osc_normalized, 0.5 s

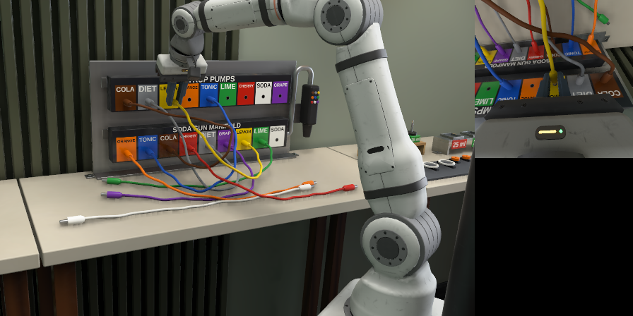R 672 -86 203, 43 -24 -87, 48 88 -1, 14. Base. Camera -146 845 421, 53 -80 -28, -82 -57 5

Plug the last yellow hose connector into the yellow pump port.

[0.129, -0.074, 0.002, 0.000, 0.000, 0.000, 1.00, 0.000, 0.000, 0.000]
